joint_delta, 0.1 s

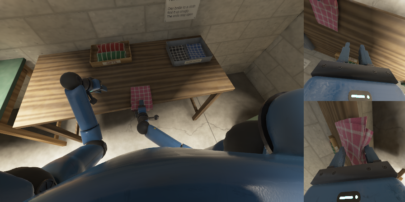R joints -46 -9 98 -54 -55 -22, 481 -17 10, 87 -6 -50, -49 4 -87, 58. L joints 6 15 119 17 -111 7, 545 201 177, 37 -24 -90, 0 97 -26, 30. Torso joints 682. Base. Camera 94 -13 770, 47 -9 -88, -19 -98 0

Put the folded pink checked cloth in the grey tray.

R498496512504493493492 B500500500
